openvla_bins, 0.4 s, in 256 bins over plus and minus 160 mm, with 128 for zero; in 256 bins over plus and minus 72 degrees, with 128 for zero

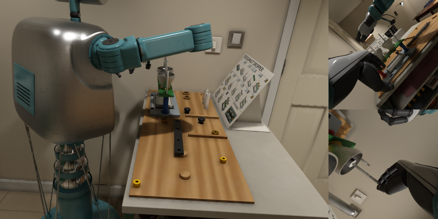R 6 -301 1268, 84 -7 54, -52 -37 77, 3, tips 15 37 124, 20 55 125, 4 55 125. L -206 -191 1355, 35 89 28, -90 24 36, 54, tips 15 -12 125, 21 -81 126, 4 -82 125. Base. Camera 532, 7 -91 -41

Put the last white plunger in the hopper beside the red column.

127 134 131 127 128 127 1 128 128 128 128 128 128 128 128 128 128 128 128 128 128 128 145 128 128 128 128 128 128 128 128 128 128 128 128
